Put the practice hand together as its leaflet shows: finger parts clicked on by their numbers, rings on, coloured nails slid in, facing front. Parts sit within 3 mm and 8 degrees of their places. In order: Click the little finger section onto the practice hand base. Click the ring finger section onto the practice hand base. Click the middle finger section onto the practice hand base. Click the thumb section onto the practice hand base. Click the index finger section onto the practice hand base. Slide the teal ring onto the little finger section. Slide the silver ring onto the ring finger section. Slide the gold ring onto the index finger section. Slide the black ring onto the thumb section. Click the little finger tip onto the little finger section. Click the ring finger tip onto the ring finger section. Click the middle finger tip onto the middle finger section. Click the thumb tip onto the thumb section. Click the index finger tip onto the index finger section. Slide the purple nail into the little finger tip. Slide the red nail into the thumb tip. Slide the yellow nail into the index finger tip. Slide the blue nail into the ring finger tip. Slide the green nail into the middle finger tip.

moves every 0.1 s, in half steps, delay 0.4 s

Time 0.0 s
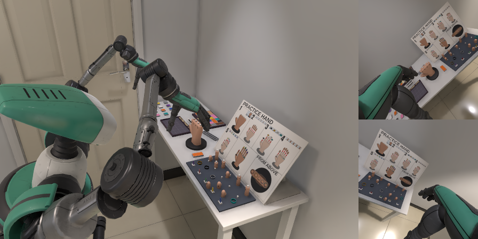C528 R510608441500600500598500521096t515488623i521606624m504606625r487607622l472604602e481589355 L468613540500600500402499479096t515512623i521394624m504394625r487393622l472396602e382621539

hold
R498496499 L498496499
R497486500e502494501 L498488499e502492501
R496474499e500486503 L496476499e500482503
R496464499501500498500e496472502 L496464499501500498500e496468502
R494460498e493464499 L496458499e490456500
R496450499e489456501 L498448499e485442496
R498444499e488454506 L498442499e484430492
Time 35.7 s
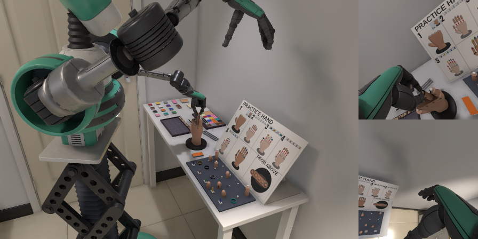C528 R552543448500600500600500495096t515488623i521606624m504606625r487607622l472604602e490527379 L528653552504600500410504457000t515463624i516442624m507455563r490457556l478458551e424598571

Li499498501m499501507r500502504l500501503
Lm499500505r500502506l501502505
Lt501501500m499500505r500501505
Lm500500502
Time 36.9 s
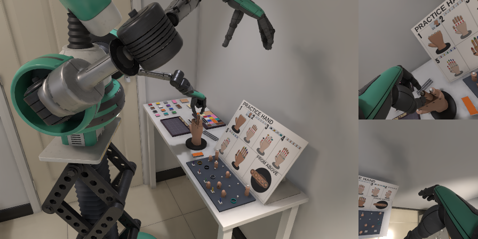C528 R552543448500600500600500495096t515488623i521606624m504606625r487607622l472604602e490527379 L529652552504600500410503457007t515469624i515437625m506457574r490460566l479461559e424597571

L552546424501504503500
L549552420499504502500
L547556423499504502500
L544564428499504502500
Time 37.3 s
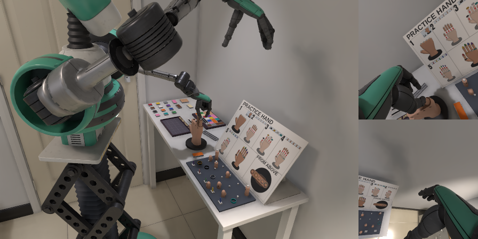C528 R552543448500600500600500495096t515488623i521606624m504606625r487607622l472604602e490527379 L535653541502600500409502459008t515470624i515437626m506457574r490460566l479461559e437597572

L537570443
L526570460500502500500
L514560478
L503548492
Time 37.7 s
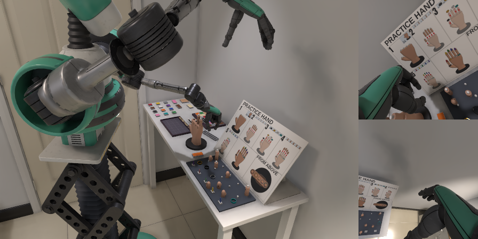C528 R552543448500600500600500495096t515488623i521606624m504606625r487607622l472604602e490527379 L546663526500600500408500462008t515470624i515437626m506457574r490460566l479461559e449612561

L498528499
hold
hold
hold
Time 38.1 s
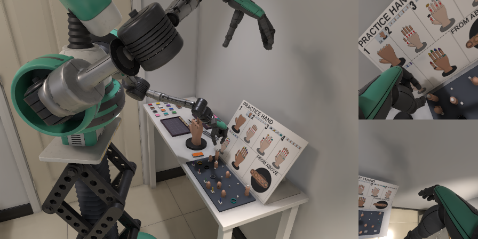C528 R552543448500600500600500495096t515488623i521606624m504606625r487607622l472604602e490527379 L551676517499600500407499463008t515470624i515437626m506457574r490460566l479461559e454620551

hold
L499510502
L496518502
L497522501
L500516500
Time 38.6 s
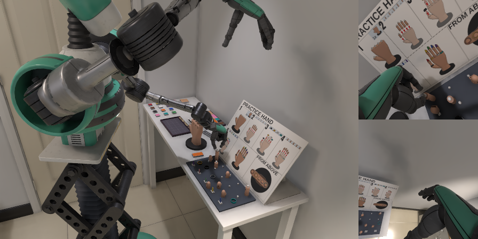C528 R552543448500600500600500495096t515488623i521606624m504606625r487607622l472604602e490527379 L551679517499600500407500463008t515470624i515437626m506457574r490460566l479461559e454622550

L500512500
L500508500
hold
hold
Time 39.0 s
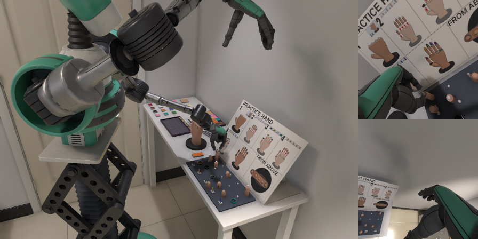C528 R552543448500600500600500495096t515488623i521606624m504606625r487607622l472604602e490527379 L551682517499600500407500463008t515470624i515437626m506457574r490460566l479461559e453622550

hold
Lt500495500i501505500
hold
Lt500495500i500505500
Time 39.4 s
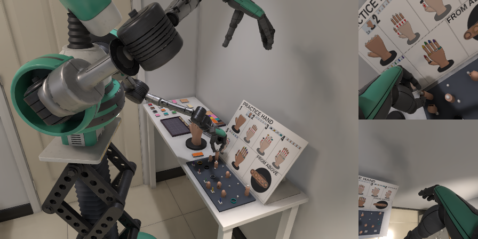C528 R552543448500600500600500495096t515488623i521606624m504606625r487607622l472604602e490527379 L551684517499600500407500463008t515470624i515437626m506457574r490460566l479461559e453623549

Lt500495500i500505500
Lt500498499i500503499
Lt500494498i501507498m500500498r500500498l500500499
L500498500t501493497i501507497m500500497r500500497l500500497
L500494500t501492498i501507498
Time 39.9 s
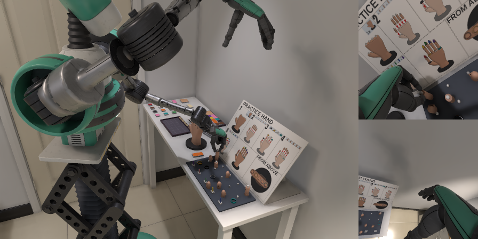C528 R552543448500600500600500495096t515488623i521606624m504606625r487607622l472604602e490527379 L551684517500600500407500463002t515466625i516440626m506457574r490460566l479461559e453623549

L500488500t501492498i501507498m500500497r500500497
L500482500m500500497r500500497l501499498
L498480499m500500497l501499498
L498480499i501508497m500500497r500500497l501499498
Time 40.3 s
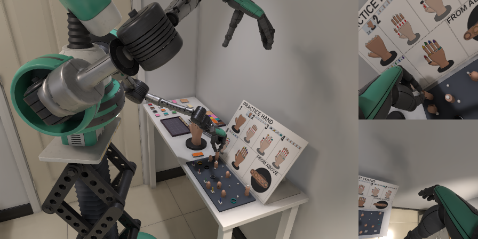C528 R552543448500600500600500495096t515488623i521606624m504606625r487607622l472604602e490527379 L551684517500600500407500463000t515463624i516444625m506457572r490460564l479461558e453623549

L500486500m500500497l500500498
Lm500500497r500499497l500500498
hold
L500498500m500500497r500499498l500499498
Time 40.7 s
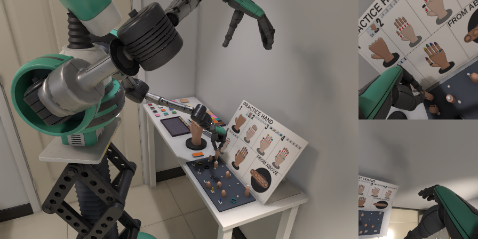C528 R552543448500600500600500495096t515488623i521606624m504606625r487607622l472604602e490527379 L551681517500600500407500463000t515463624i516444625m506456569r490460561l479460555e453622550

hold
hold
Lm500499499r499499499l500499499
L497488501
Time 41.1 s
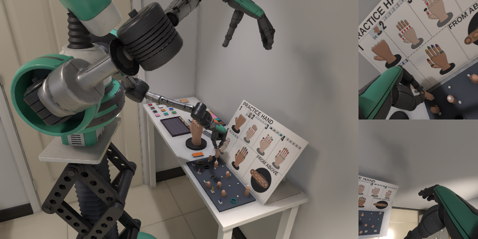C528 R552543448500600500600500495096t515488623i521606624m504606625r487607622l472604602e490527379 L551679517500600500407500463000t515463624i516445625m506456566r490459558l479460553e454622550

L497468501e502486516
L497440505
L493414510
L487400520
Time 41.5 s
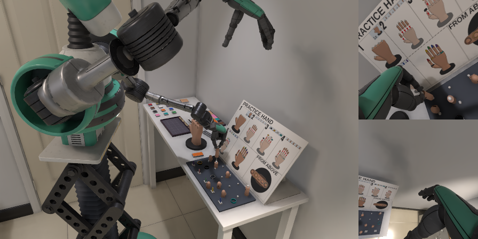C528 R552543448500600500600500495096t515488623i521606624m504606625r487607622l472604602e490527379 L551679517500600500407500463000t515463624i516445625m506456563r490458557l478458551e454622550

L479396532500502500500
L472400544
L466404552500500500500
L461414563500498500500
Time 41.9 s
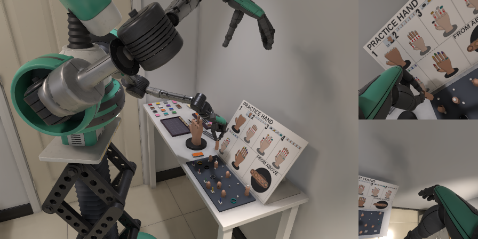C528 R552543448500600500600500495096t515488623i521606624m504606625r487607622l472604602e490527379 L550666518500600500407500463000t515463624i516445625m506455563r490458556l478458551e454618554

L456422572
L453434577
L451448575500500500500
L451468580
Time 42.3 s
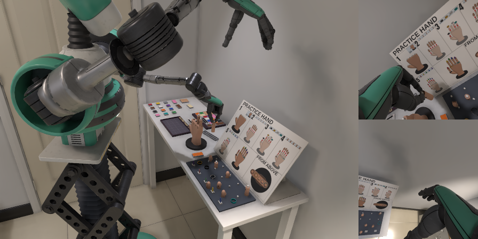C528 R552543448500600500600500495096t515488623i521606624m504606625r487607622l472604602e490527379 L545649526501600500407501463000t515463624i516445625m506455563r490458556l478458551e450609564

L447492589500498500500
L453522584
L465556561
L483572534e463516483
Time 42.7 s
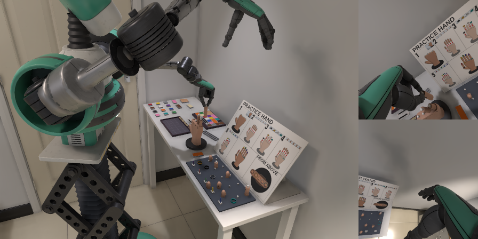C528 R552543448500600500600500495096t515488623i521606624m504606625r487607622l472604602e490527379 L535634543502600500407501462000t515463624i516445625m506455563r490458556l478458551e438595573

L494566513e482508491
L500544504e491504496
L500522500
L498506499
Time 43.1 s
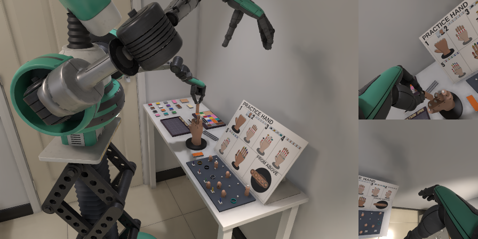C528 R551543448500600500600500495096t515488623i521606624m504606625r487607622l472604602e490527379 L527640557502600500408501462000t515463624i516445625m506455563r490458556l478458551e422602568

hold
hold
L500502500
L501506498
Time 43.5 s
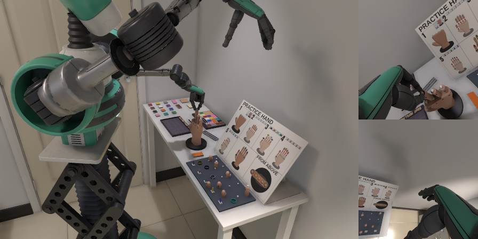C528 R552543448500600500600500495096t515488623i521606624m504606625r487607622l472604602e490527379 L526648558501600500408501462000t515463624i516445625m506455563r490458556l478458551e420603567

L501506498
L500504500
L499504502
L500506500
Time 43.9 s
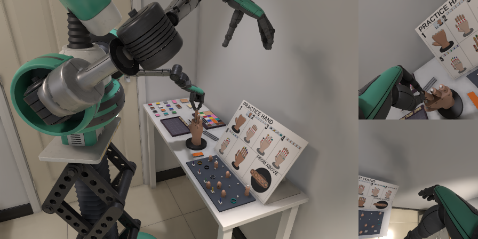C528 R552543448500600500600500495096t515488623i521606624m504606625r487607622l472604602e490527379 L526649558501600500408501462000t515463624i516445625m506455563r490458556l478458551e420603567

L500508500
L500508500
L500506500
hold
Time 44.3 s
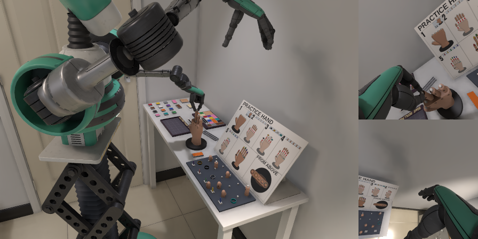C528 R552543448500600500600500495096t515488623i521606624m504606625r487607622l472604602e490527379 L526650558501600500408501461000t515463624i516445625m506455563r490458556l478458551e420603567

hold
hold
L500506500
L500512500
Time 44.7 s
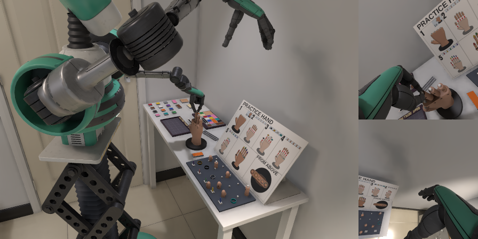C528 R552543448500600500600500495096t515488623i521606624m504606625r487607622l472604602e490527379 L526651558501600500408501462000t515463624i516445625m506455563r490458556l478458551e420603567

L500516500
L498518499
L497522501
L497522501
hold
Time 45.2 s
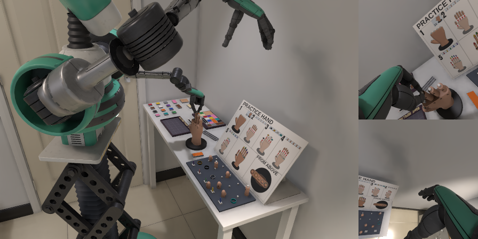C528 R552543448500600500600500495096t515488623i521606624m504606625r487607622l472604602e490527379 L527652558502600500408502462000t515463624i516445625m506455563r490458556l478458551e420604567

hold
L497514501
L497506501
L497498501
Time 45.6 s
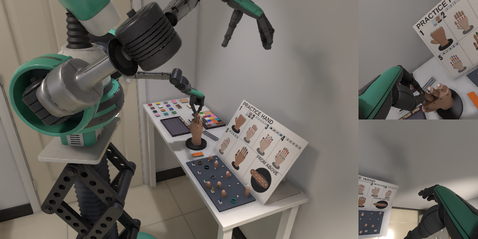C528 R551543448500600500600500495096t515488623i521606624m504606625r487607622l472604602e490527379 L527653558502600501408503462000t515463624i516445625m506455563r490458556l478458551e420604566

L500494500
L500492500
hold
hold
hold
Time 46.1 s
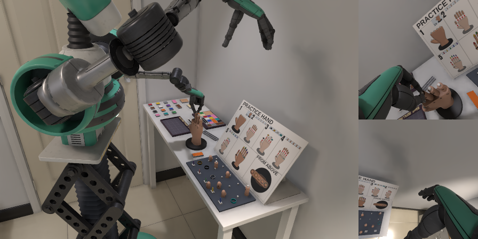C528 R552543448500600500600500495096t515488623i521606624m504606625r487607622l472604602e490527379 L526652558501600500408501461000t515463624i516445625m506455563r490458556l478458551e420604566

L501496498t500496499i500504499
Lt500501500i500501500
Li500499500
Lt500501500i500498500
Lt501502500i500497500
Lt500503500i499497500
Lt500503500i499496500m500500501
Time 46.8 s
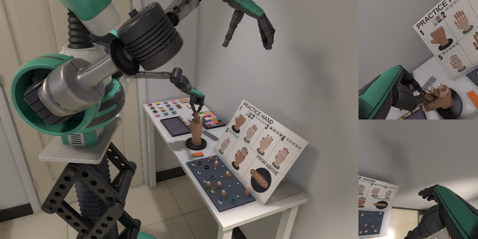C528 R552543448500600500600500495096t515488623i521606624m504606625r487607622l472604602e490527379 L526652558501600500408501462000t515464624i516444625m506455563r490458556l478458551e420604566

Li499496500m500499503r500502503l500500503
Lm500500505r500502506l501502505
Lt500501500m500502507r500501505l501503505
Li500499500m500501506r500500503l501502504
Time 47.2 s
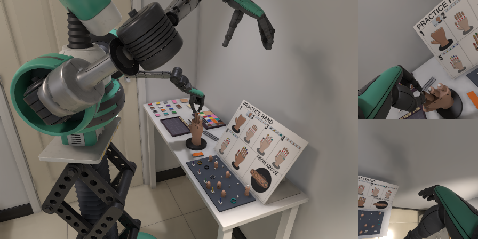C528 R552543448500600500600500495096t515488623i521606624m504606625r487607622l472604602e490527379 L527652558501600500408501462003t515467625i516442625m506455563r490458556l478458551e420604566

Lr500500502l500500502
Lm500500502r500500502l500500502
Lm500500502r500500502l500500502
Lr500500502
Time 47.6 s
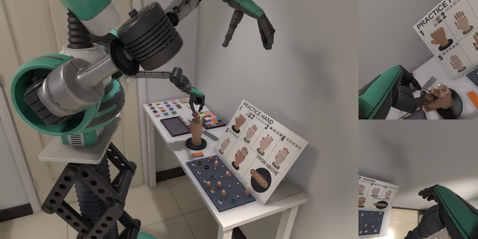C528 R552543448500600500600500495096t515488623i521606624m504606625r487607622l472604602e490527379 L526652558501600500408501462007t515469624i515438625m507456568r490460561l478460555e420604566

L500496500i500499500m500500502r500500502
L503484492500502500500r500500502l501500501
L507474478500504500500
L520486446500512500500e529488514
L532508418500520500500e548488517
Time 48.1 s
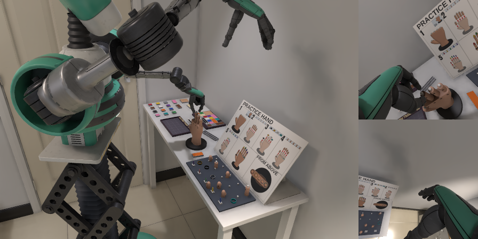C528 R552543448500600500600500495096t515488623i521606624m504606625r487607622l472604602e490527379 L526652558501600500408501462007t515469624i515437625m507456573r490460564l478461559e420604566

L538526401500526500500e563496513
L540538397500526500500e567512500
L539544399500526500500e565530485
L538548401499526502500e560546470
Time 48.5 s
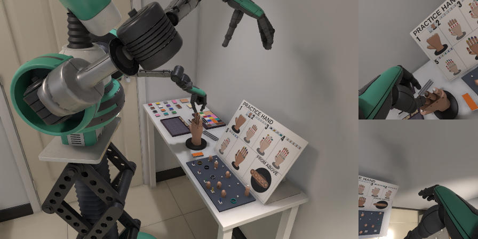C528 R551543448500600500600500495096t515488623i521606624m504606625r487607622l472604602e490527379 L529649551501600500406501467007t515469624i516436625m507456574r490460566l479461560e422603568

L537554402497524501500
L539558404498524499500
L537566407500524500500
L532572414500522500500
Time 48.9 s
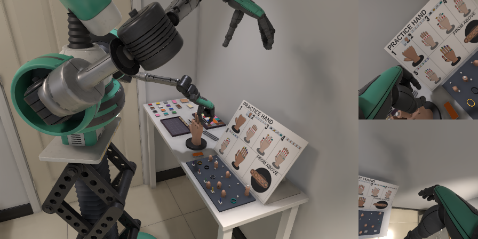C528 R552543448500600500600500495096t515488623i521606624m504606625r487607622l472604602e490527379 L537656531501600501401501484008t515469624i516436625m507456574r490460566l479461560e436605568

L527580429498518499500
L520582446498514499500
L512572470
L506556487
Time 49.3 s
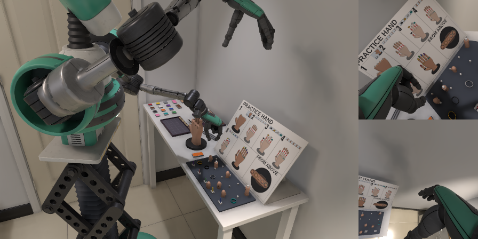C528 R552543448500600500600500495096t515488623i521606624m504606625r487607622l472604602e490527379 L544668512499600500400499501008t515469624i516436625m507456574r490460566l479461560e446616558

L499532497
L497514501
hold
hold
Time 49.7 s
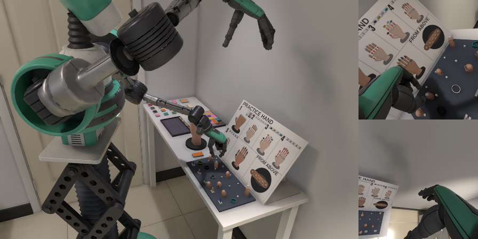C528 R552543448500600500600500495096t515488623i521606624m504606625r487607622l472604602e490527379 L548683502499600500400499509008t515469624i516436625m507456574r490460566l479461560e451623549

hold
L503506499
L504514498
L503516499502498501500
L500514500
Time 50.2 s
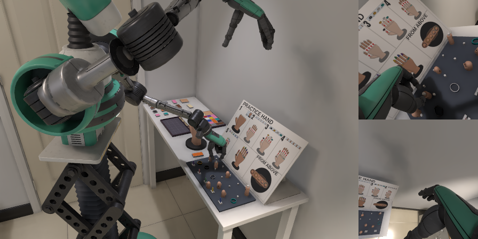C528 R552543448500600500600500495096t515488623i521606624m504606625r487607622l472604602e490527379 L548686502500600500400500509008t515469624i516436625m507456574r490460566l479461560e451624547

L500512500
L500508500
L500504500
hold
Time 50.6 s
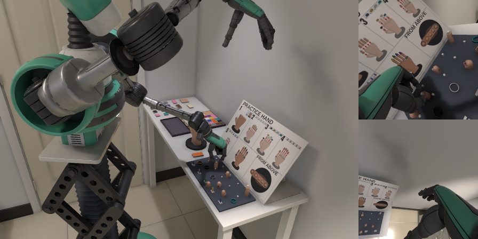C528 R552543448500600500600500495096t515488623i521606624m504606625r487607622l472604602e490527379 L548688502500600500400500508008t515469624i516436625m507456574r490460566l479461560e451625546

Lt500495500i500504500
hold
Lt500495500i500504500
Lt500500499i500505500
Lt500497499i500503499
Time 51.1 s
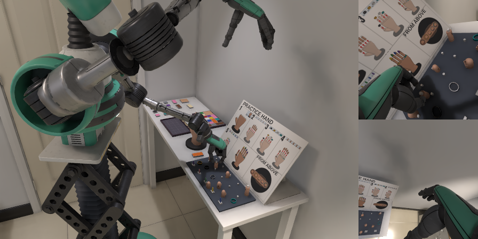C528 R552543448500600500600500495096t515488623i521606624m504606625r487607622l472604602e490527379 L549690502499600501400499508008t515469624i516436625m507456574r490460566l479461560e451626545

Lt501492498i501506498m500500498r500500498l500500498
L500498500t501491498m500500497r500500497
L500492500l500500497
L500488500i501505498m500500497r500500497
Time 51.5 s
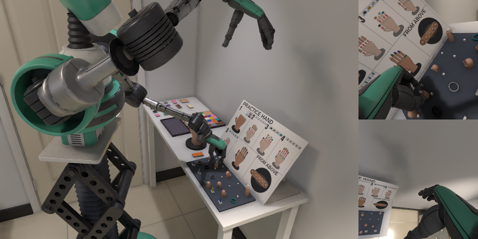C528 R552543448500600500600500495096t515488623i521606624m504606625r487607622l472604602e490527379 L548690502499600501400499508003t515466625i515440626m507456574r490460566l479461560e451626545

L500482500t500494498i501506498m500500497r500500497l501500498
L500480500m500500497l501499498
L500480500m500500497r500500497l501499498
L500486500i501506498m500500497l500500498
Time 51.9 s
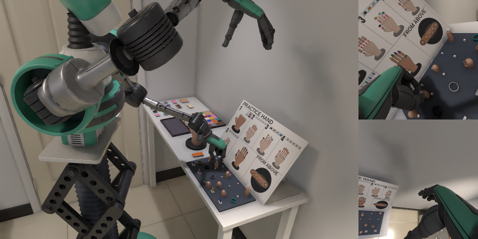C528 R552543448500600500600500495096t515488623i521606624m504606625r487607622l472604602e490527379 L548690502499600501400499508000t515462624i516442625m507456572r490460564l479461558e451626546

L500492500m500500497r500499497l500500498
hold
Lm500500497r500499498l500499498
hold
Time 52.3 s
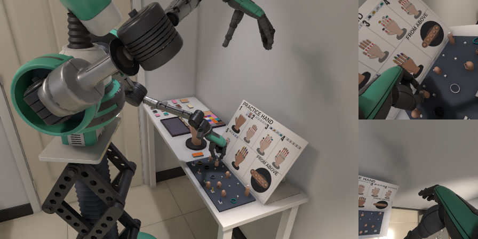C528 R552543448500600500600500495096t515488623i521606624m504606625r487607622l472604602e490527379 L549686502499600501400499508000t515462624i516443625m507456568r490460561l479460555e451625547

L498496499
L494480501t501494498m500499499r500499499l500499499
L488460504500498500500
L471440512501492498500
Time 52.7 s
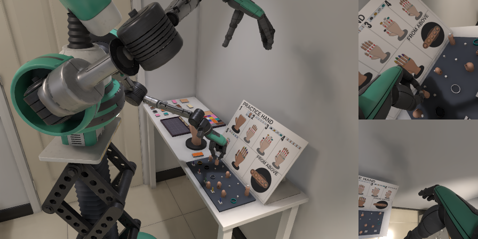C528 R552543448500600500600500495096t515488623i521606624m504606625r487607622l472604602e490527379 L549685502499600501400499508000t515462624i516443625m507456565r490459558l479460553e451625547

L454426520501486498500r500499499
L438422529500480500500
L430426538500476500500e448462550
L426434548500474500500
